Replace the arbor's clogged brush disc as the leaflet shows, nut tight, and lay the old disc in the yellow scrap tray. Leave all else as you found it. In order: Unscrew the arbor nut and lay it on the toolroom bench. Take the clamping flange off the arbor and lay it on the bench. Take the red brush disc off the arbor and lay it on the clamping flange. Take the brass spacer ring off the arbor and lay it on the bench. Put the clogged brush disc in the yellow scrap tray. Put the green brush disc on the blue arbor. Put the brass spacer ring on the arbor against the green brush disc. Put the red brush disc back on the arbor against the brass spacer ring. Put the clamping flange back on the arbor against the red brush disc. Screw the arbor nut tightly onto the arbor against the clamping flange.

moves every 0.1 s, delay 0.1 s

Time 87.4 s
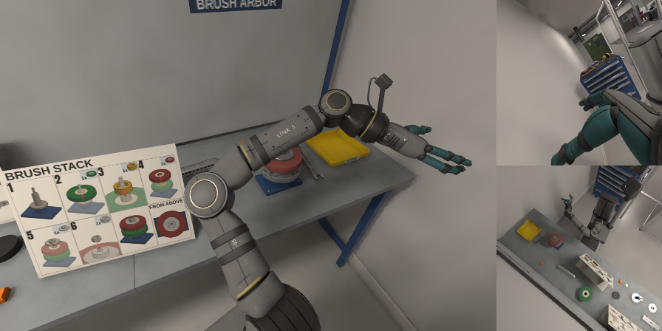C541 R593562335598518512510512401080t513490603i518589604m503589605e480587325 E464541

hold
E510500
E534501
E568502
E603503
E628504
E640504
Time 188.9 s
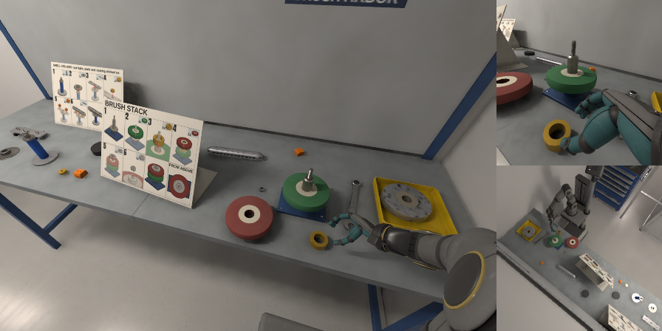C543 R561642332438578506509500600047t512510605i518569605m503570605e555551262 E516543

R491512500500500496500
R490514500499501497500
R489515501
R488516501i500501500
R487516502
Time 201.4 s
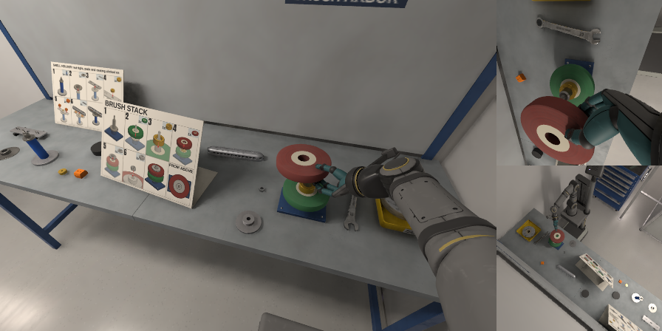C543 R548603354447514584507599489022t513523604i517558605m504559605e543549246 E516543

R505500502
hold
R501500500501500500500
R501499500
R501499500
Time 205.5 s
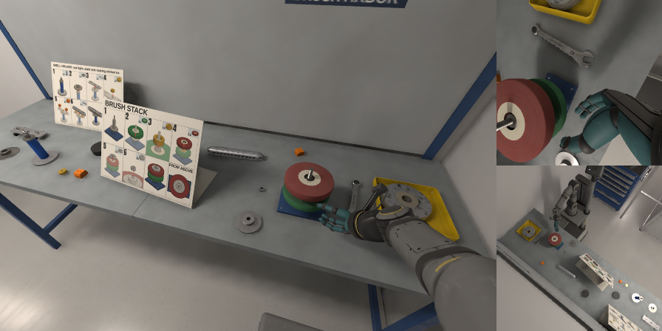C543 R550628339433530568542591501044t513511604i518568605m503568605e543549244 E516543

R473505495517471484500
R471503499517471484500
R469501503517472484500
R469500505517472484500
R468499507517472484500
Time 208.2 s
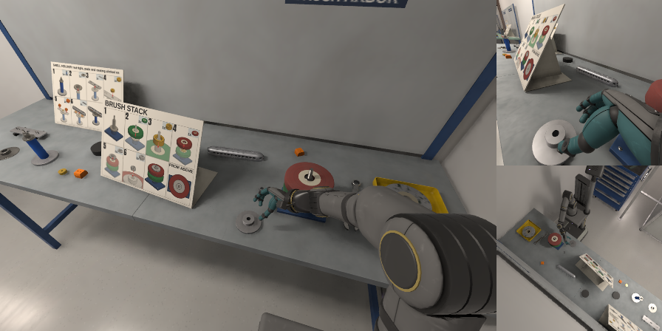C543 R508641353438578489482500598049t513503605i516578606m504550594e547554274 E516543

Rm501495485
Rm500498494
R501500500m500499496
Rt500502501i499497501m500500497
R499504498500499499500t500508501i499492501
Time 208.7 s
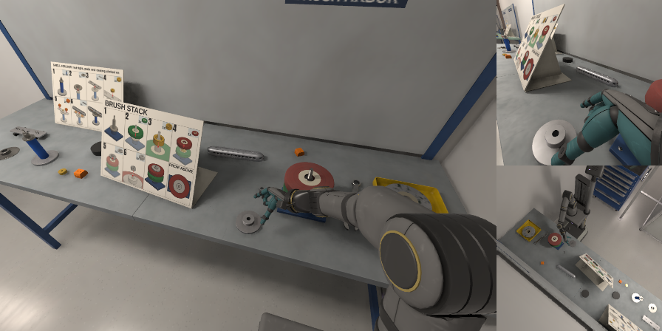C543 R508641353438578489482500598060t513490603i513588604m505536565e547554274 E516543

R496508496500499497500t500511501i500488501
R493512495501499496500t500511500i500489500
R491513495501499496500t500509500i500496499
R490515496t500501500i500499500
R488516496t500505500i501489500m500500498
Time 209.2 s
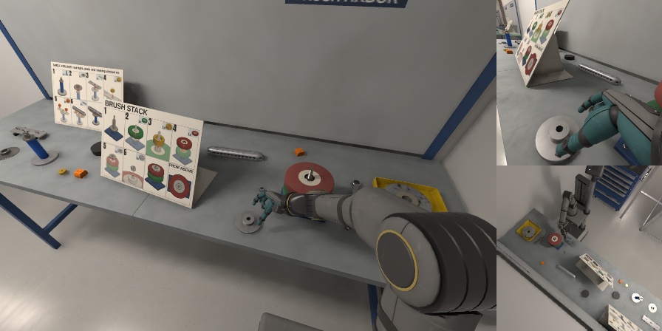C543 R506645351442580489481500598039t513504606i513574605m505536563e546555275 E516543

R487516497t500499499i500499500m500500499
R488515497t500499499
R492511499t500498499m500500501
Rt500501499
Rt500502500
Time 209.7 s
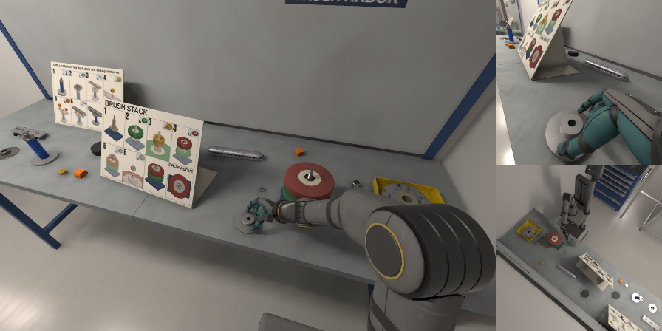C543 R501651350442581488480500598039t513503605i513573605m505536562e545557279 E516543

hold
hold
R501499500500500501500t500506500i500493500
Rt500511500i500488500
R501499500500500502500i500487500
R501500500500500502500t500510500i500489500
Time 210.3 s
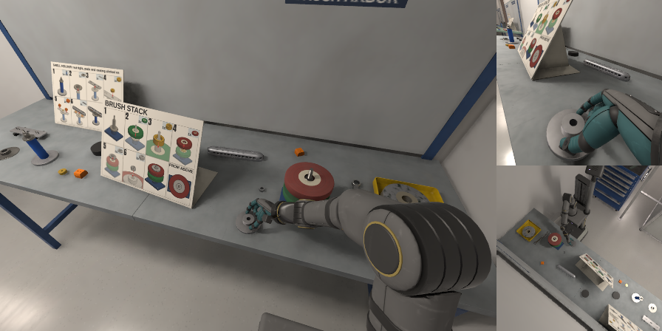C543 R501652350442581488480500598026t513512605i513565605m505536563e545557279 E516543

R500500500499500503500t500505500i499500500
Rt500501499i501496499m500500499
R500499499499500502500t500508498i501489497m500500497
R501498500500500502500t501515496i502482495
R501491500i502484496m500500497
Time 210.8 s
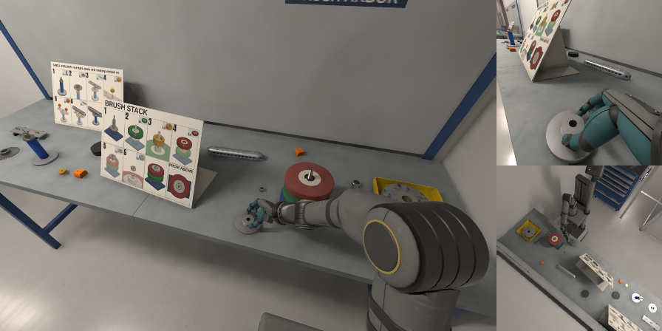C543 R500652350439579488480500598020t513516604i513560605m505536561e546557280 E516543

R502481500t502519496i503482496m500500497
R507466502500502500500
R514455504500505500500m500500497
R522446507500509500500i502481495
R528443509500512500500
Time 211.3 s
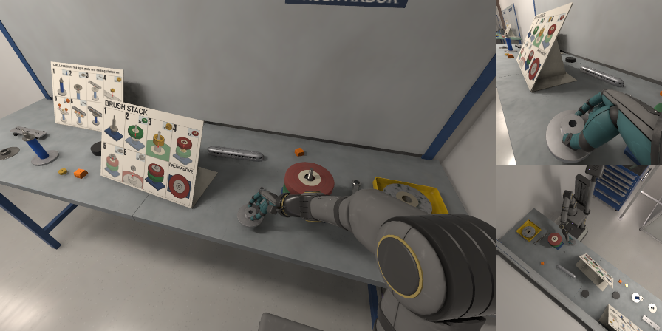C543 R503640351438578490484500599019t513516604i514560605m505537556e546554274 E516543

R531441510500513500500m500500498
R532441511500514500500
R532442511499514501500
R532444511499514501500m500501498
R536451512499513500500
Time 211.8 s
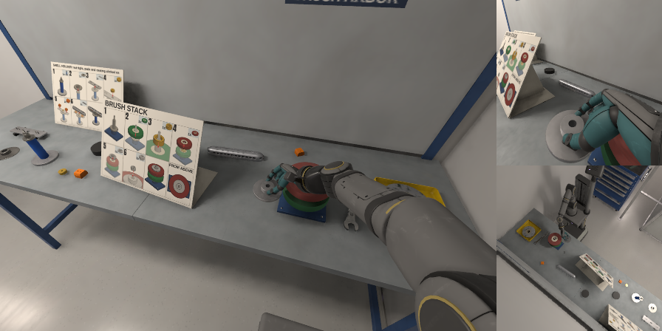C543 R517613356437578504506500600019t513516604i514559606m505537554e546549256 E516543

R540461514500513500500
R547477517500513500500
R552491519500514500500
R556504521500514500500t504518496
R556509520500513500500
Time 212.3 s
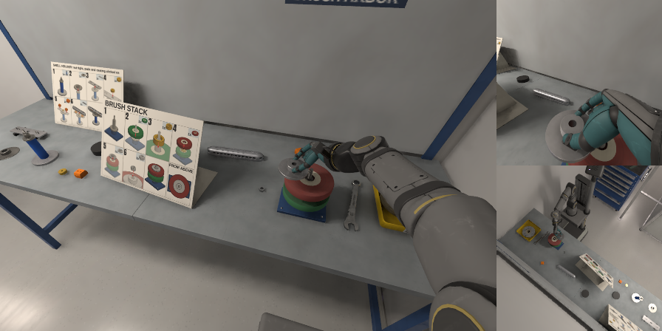C543 R535603363439578514523500597019t513516604i514559606m505538553e546549254 E516543

R541509515500509500500
hold
hold
hold
hold
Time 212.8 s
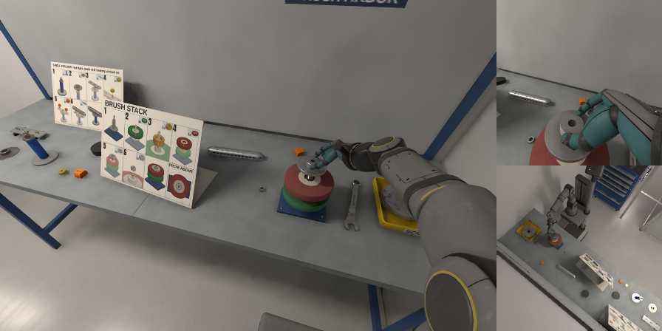C543 R547605368441578520533500594020t514516604i514559606m505538553e549550260 E516543

hold
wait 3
R501500500501500500500
R501502500
R502504501502500499500
R503505501
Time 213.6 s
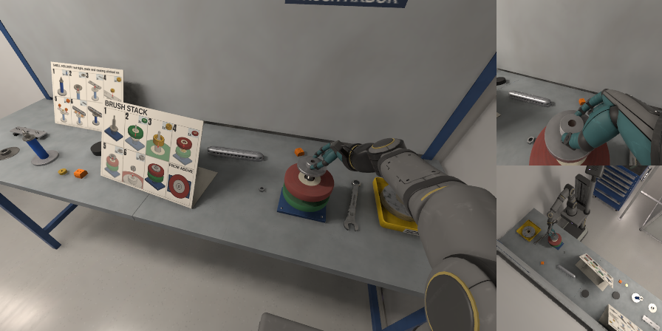C543 R547606368441578521533499594020t514516604i514559606m505538553e549550260 E516543

R503506501
R502506501
R501507500
R500507500
R500507500
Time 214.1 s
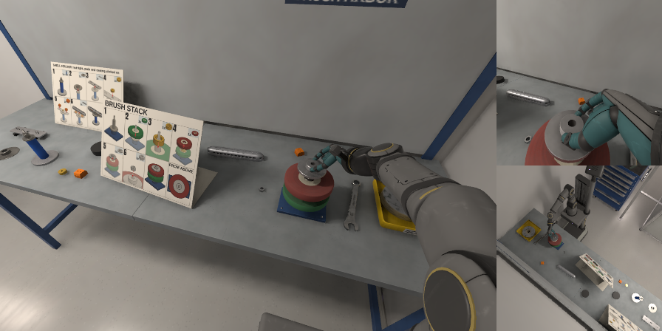C543 R548609368442578522533498594020t514516604i514559606m505538553e549550260 E516543

R501506500
R501506500
R501506500
R501507500
R501507500
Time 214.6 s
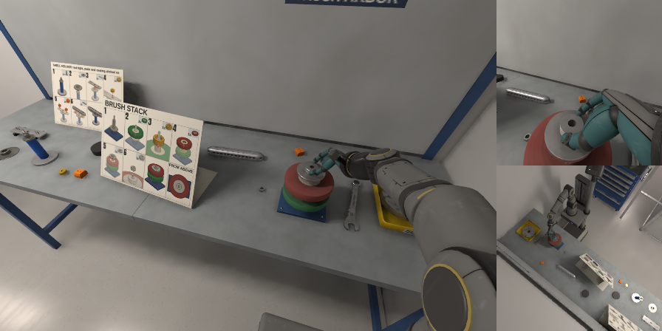C543 R548612368442578522533498594020t514516604i514559606m505538553e549550261 E516543

R501507500
R500507500
R500506500
R500506500
R501506500
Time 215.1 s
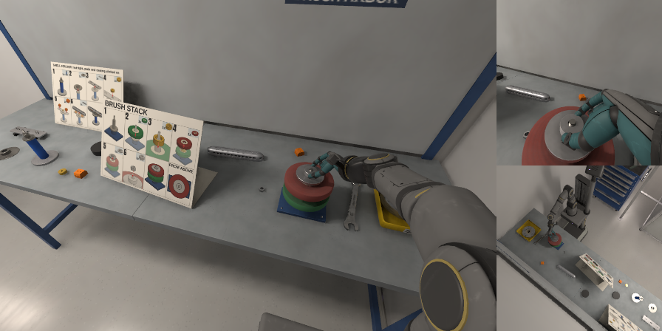C543 R548615368442578522533498594020t514516604i514559606m505538553e549550263 E516543

R501506500
hold
hold
hold
R501499500500501500500t501514497i500486496
R501499500500502500500t500505499i500495499
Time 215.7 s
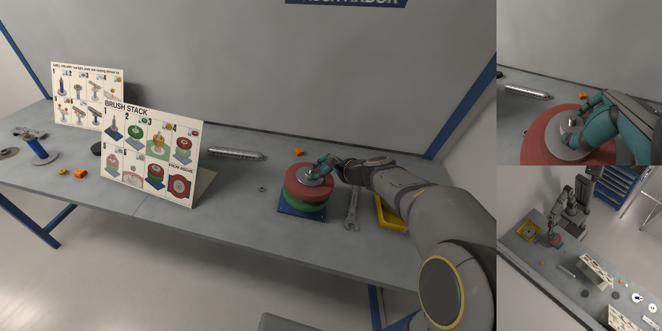C543 R548617368442578522533498594020t514516604i514559606m505538553e550551263 E516543

Rt500499500i501500500
R500499500500502500500t500499500i501501500
R500499500500502500500t501499500i501502500
R502497499500503500500t500498500i500502500
R509488497t500495500i500507500m500500502
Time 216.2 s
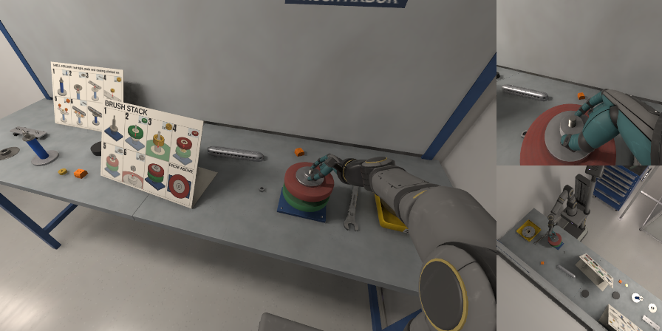C543 R548617368442578524536498593023t514514604i514562606m505538553e549550262 E516543

R514478495500501499500t499490500i499511500m500499505
R501475502498499495500t499493500i499510500m500498506
R481481511496498490500m500499506
R457488522494498486500m500500505
R445494528494498483500
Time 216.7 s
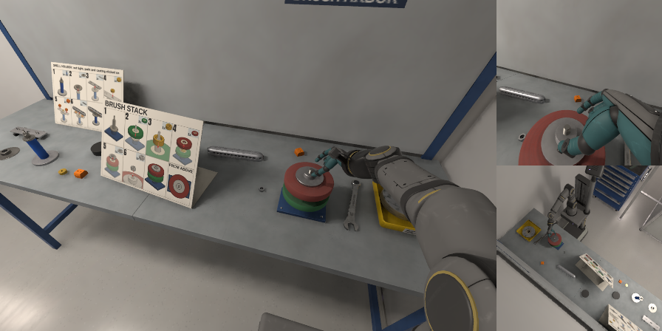C543 R548610368446581522536498593036t513505605i513573606m505536559e548550260 E516543

R442501529494498482500
R446511528494498482500
R455526524494498482500
R462540520494497482500
R469552516494497482500
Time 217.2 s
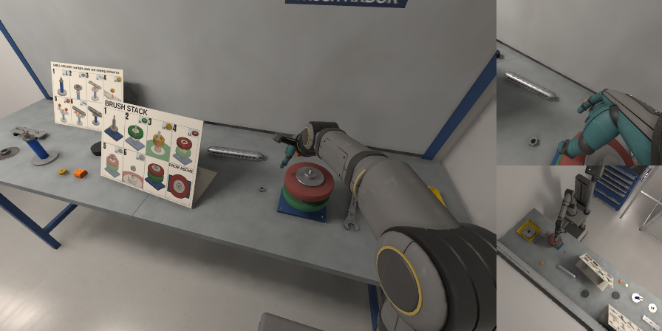C543 R526612379468594512532499595037t513505604i513573606m505536562e543553272 E516543

R473559513494497482500
R475563512494497482500
R477560511495497483500
R484542508496498488500
R493521504
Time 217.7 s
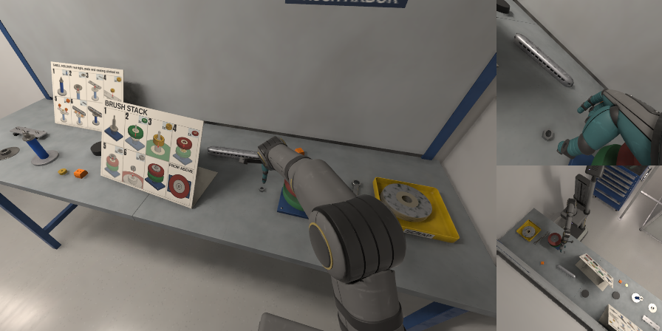C543 R514637385494600502527500596037t513505604i513573606m505536562e530564286 E516543

R500505501500500498500
hold
hold
R501507498500503500500t499503500i499499500
R500515496500505500500t499509500i499493500
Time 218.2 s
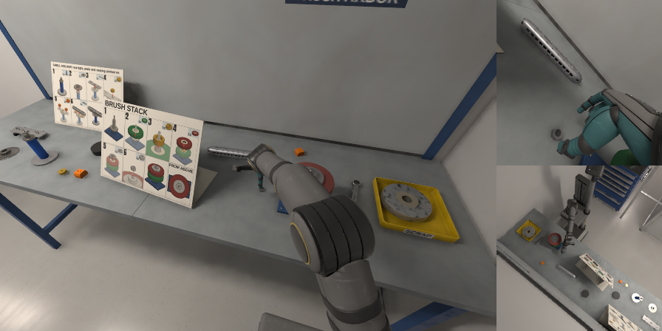C543 R512643386500600500526500597037t513505604i513573606m505536562e527567289 E516543

R500521495500506500500t500511500i500490500
R500521496t500501500i500500499
R501520497500503501500t501508499i501494499m500500499
R501519498t500502500i500496500m500500501
R501513499t500503500
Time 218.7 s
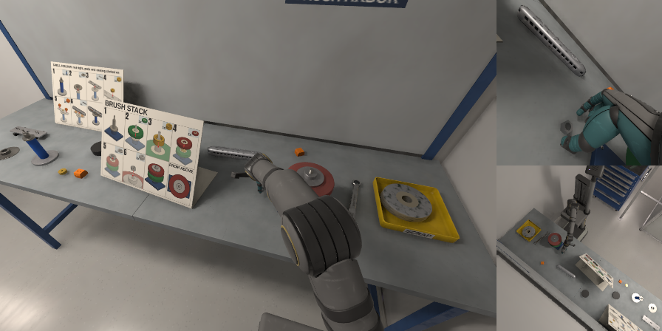C543 R512651384500600500532500595023t513515604i513565605m505536561e523570290 E516543

Rt500505499i500494499m500501500
R501501500t499500500i500499500m500501500
Rt500499500i500501500
hold
Rt500502500i500498500
R501500500500499500500t500508500i500492500
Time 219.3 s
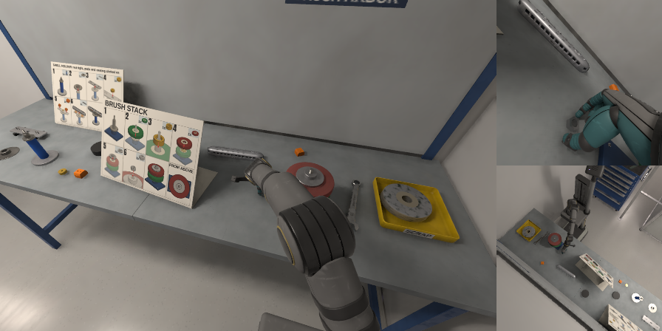C543 R512654384500600500533500594021t513516604i513562605m505537562e522571291 E516543

R501500500500498500500t500511500i500489500
Rt500511500i500489500
R501500500500498500500t500503499i500496499m500499500
R501500500500498500500t500506498i501492497m500499498
R501500500500498500500t501511496i502488495m500500497
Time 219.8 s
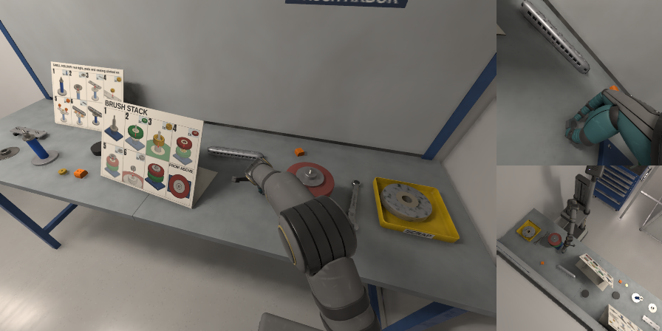C543 R512654384500600500531500595008t513525604i513554605m505537562e523570291 E516543

R501499500500498500500t501512496m500500497
R501497500500498500500t501513496m500500497
R501485500500498500500i502489497m500500497
R503471499500498500500
R507456497500495500500m500500497
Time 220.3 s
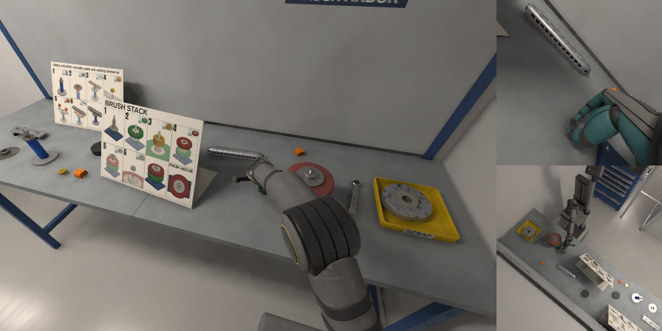C543 R512652384500600500528500596006t513526604i513553605m505537557e524570290 E516543

R511448494500490500500
R516442493500487500500
R517440492500485500500m500500498
R519440491499484500500
R521443490499484500500
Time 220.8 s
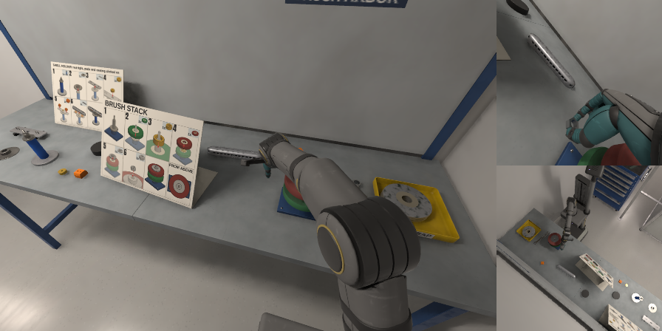C543 R517629382500600501512499599006t513526604i513553605m505537554e533560283 E516543

R527450488499484500500m500501499
R533459485500484500500
R541471481500483501500
R548481477500483501500
R554489475499484500500
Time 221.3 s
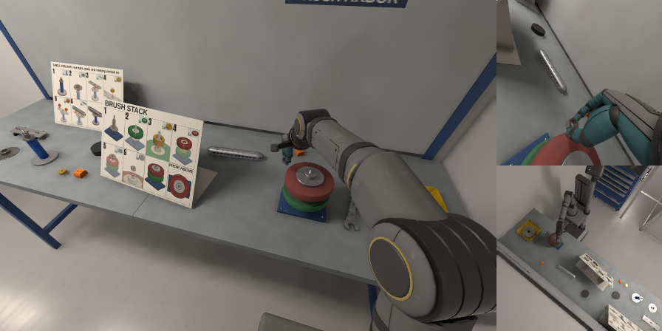C543 R530610376500600501488499599006t513526604i513553605m505538553e544554274 E516543

R553494475499485500500
R538497482500489500500
R520498491
hold
Rt502511497
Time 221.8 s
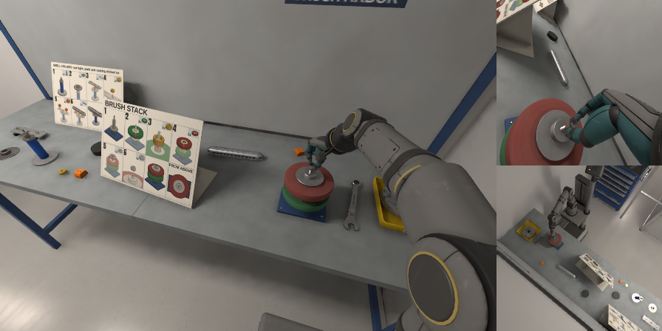C543 R546608368500600501471499596006t513526604i513553605m505538553e549551266 E516543

R501500500
R501501500
R501502500
R502504501
R502505501
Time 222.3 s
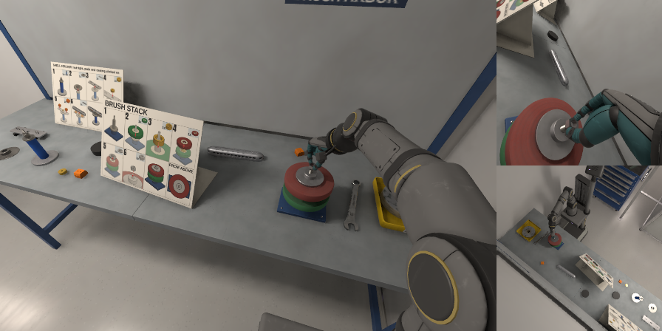C543 R546608368500600500471500596006t513526604i513553605m505538553e549551266 E516543

R502506501
R501507500
R501507500
R501507500
R501506500
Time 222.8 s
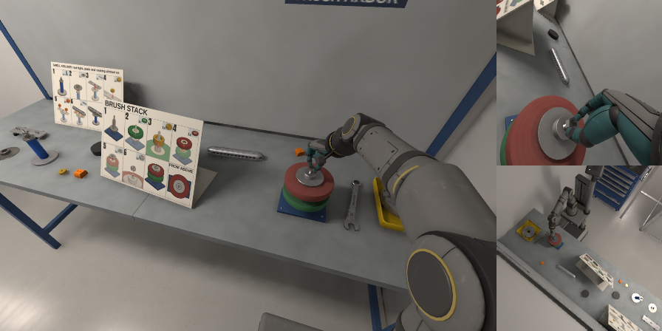C543 R547611368500600501471499596006t513526604i513553605m505538553e549552267 E516543

hold
hold
hold
R501500500500501500500t501508498i501491497
R501500500500502500500t500502499i500497499
R501500499500503500500t500499500i500501500
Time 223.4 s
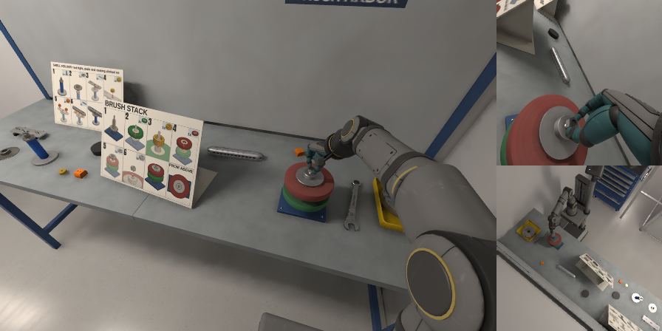C543 R547612368500600501472499596007t513526604i513553605m505538553e549552267 E516543

R501500498500503500500t500499500i500501500
R502500495500503500500t500498500i500502500
R502501492499503500500t500497500i500502500
R503501488t500493500i500506500m500499502
R503501487t500488500i501510499m500499505
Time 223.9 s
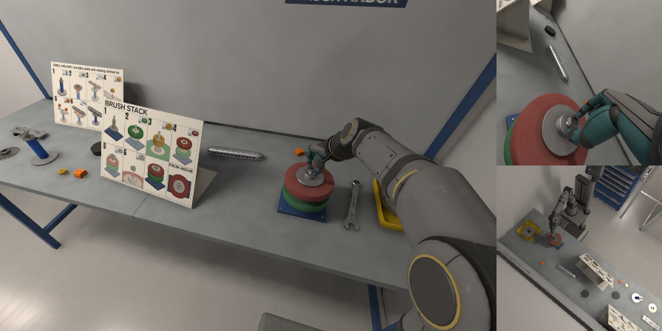C543 R547612366500600500476500597013t513523604i513560606m505538553e549551265 E516543

R504501486500501500500t500484501i501515499m500499506
R504500487t500481500i501517498m500500506
R508500489t500485500i501517498m500500504
R512500491i500512498m500500503
R513500490i499500501
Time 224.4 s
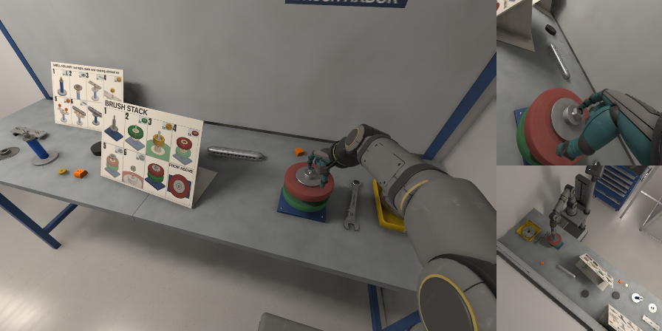C543 R549613361500600500478500597048t513501604i514586604m505537561e548550260 E516543

R510500488i499494502
R504500486i500492502
R498500486i501492502
R491500488i501491502
R486500492i502492501
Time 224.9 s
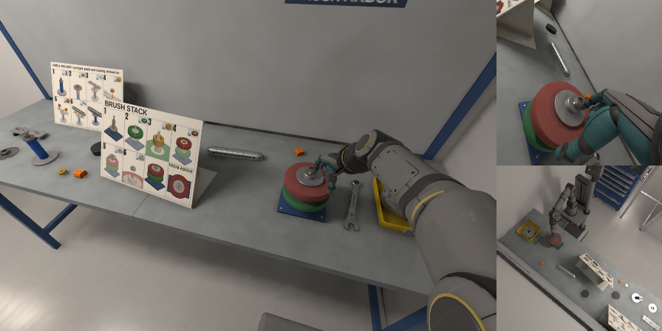C543 R551613356500600501478499598048t513498604i511582605m505536562e547549256 E516543

R484500500i502496501
R487500506i501501500
R492500512i500503500
R497501514i500505499
R503501516i500508499
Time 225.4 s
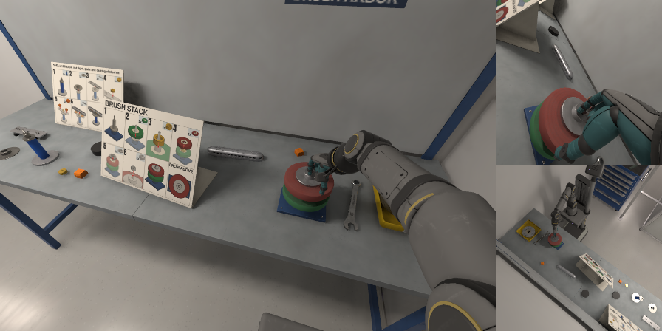C543 R546613357500600500478500597044t513498604i513573606m505536562e546549256 E516543

R510501514500500500500i499510498
R516500509i498509498
R519500502i497507498
R517500494
R512500489i497498500
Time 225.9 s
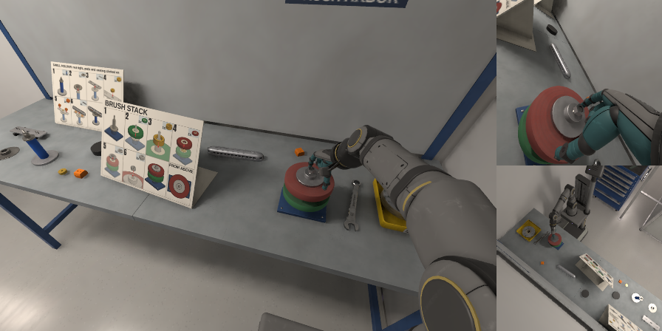C543 R550613360500600500477500597051t513498604i514587604m505536562e548550260 E516543

R505500486i498495501
R498500486i499494502
R491500488i501493502
R487500492i503493502
R484500499i504495502
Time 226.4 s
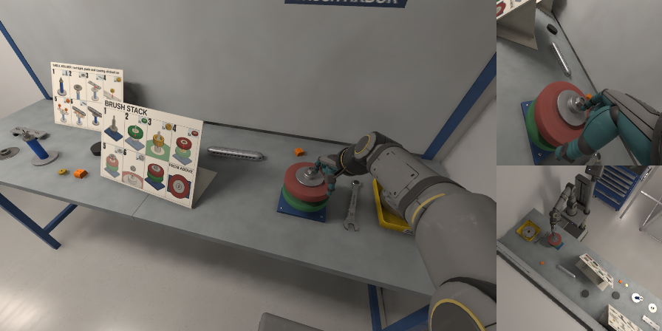C543 R550613355500600500478500598048t513498604i509581605m505536562e546549255 E516543

R485500506
R490500512
R497500515i501502500
R504501515i501505499
R510501514i500508498
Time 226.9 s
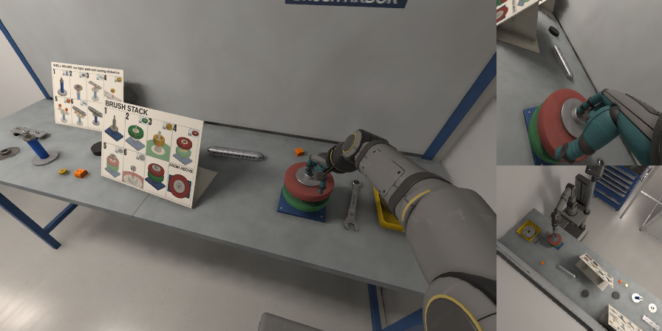C543 R546613359500600500477500597044t513498604i515574607m505536562e547549258 E516543

R516500508i499508498
R519500503i497508498
R518500495i496503499
R513500489i496498500
R506500485i497495501
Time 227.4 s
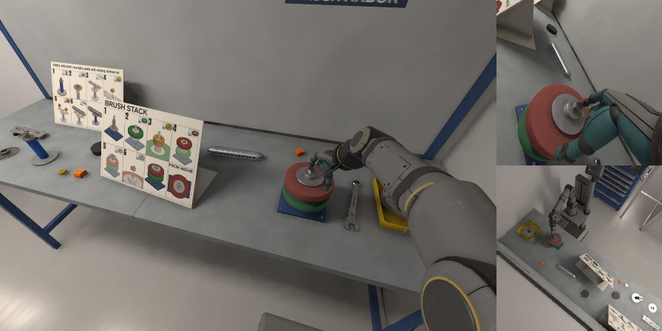C543 R551614359500600500477500597051t513498604i514588604m505536562e548550259 E516543

R499500485i498493502
R492500488i500492502
R487500492i502492502
R484500499i503494501
R485500506i503498501
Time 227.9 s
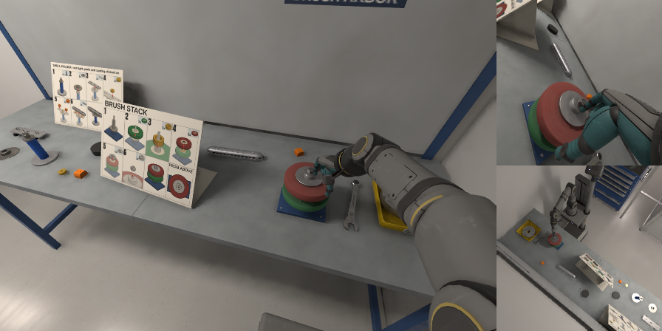C543 R549614355500600500478500598046t513498604i510578605m505536562e546549255 E516543

R491500512i502501500
R498501514i501503500
R504501515i501508499
R509501514i499511498
R510500510i498511498
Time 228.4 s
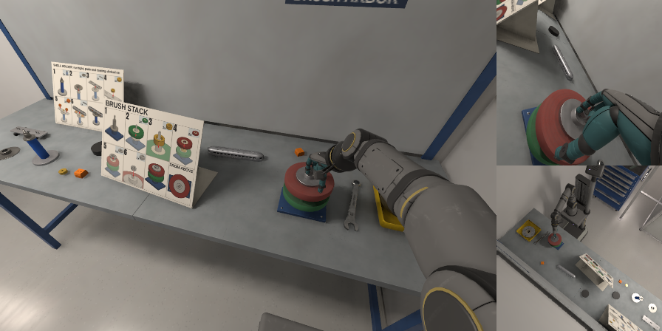C543 R546614359500600500477500597045t513498604i515575606m505536562e547549258 E516543

R509500505i498509498
Ri497503499
Ri497500500
Ri497498500
R502500500i499497501
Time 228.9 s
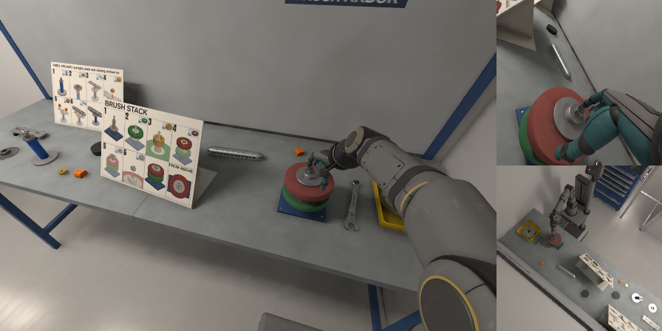C543 R548614361500600500477500597050t513498604i512586604m505536562e548550260 E516543

R506499499i500496501
R510499497i500496501
R512499493i500495501
R510500489
R505500486i501493501
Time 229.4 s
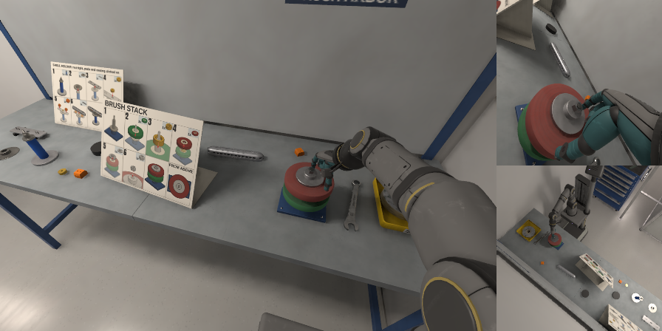C543 R551614359500600500478500597049t513498604i511584604m505536562e548550258 E516543

R498500485i502493502
R491500488
R487500493i502496501
R485500500i502499500
R487500506i501502499
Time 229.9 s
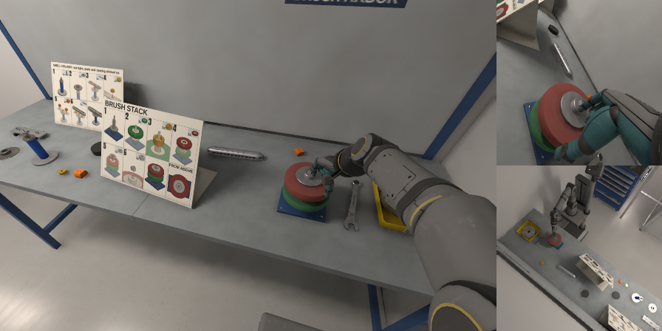C543 R549614355500600500478500597046t513498604i513577606m505536562e546549255 E516543

R492500511i500504499
R496500515
R504500515i499505499
R511499513i498506499
R516499508i498506499
